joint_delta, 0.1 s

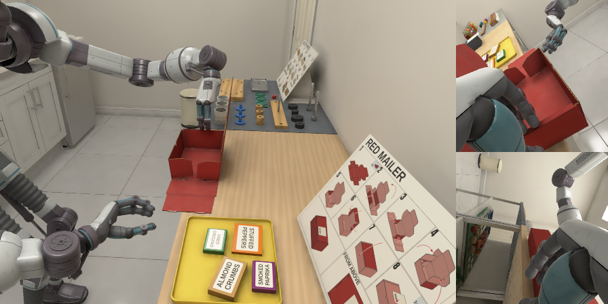R joints 13 54 -11 111 146 -36 -170, 596 -256 823, 88 39 -25, -33 91 27, 30, tips 22 33 153, 30 83 155, 6 83 154. L joints 82 41 -46 94 93 -84 -49, 722 151 960, 1 -2 -100, 0 100 -2, 28, tips 21 -33 153, 30 -81 154, 6 -81 154. Torso joints 442. Base. Camera 848 -1011 1460, -3 88 -47, 100 4 3

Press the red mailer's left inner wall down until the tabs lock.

R504501498500499502503499t500500500i500500500m500500500 L498499494497491500497503t500500500i500497501m500497501 B500500500
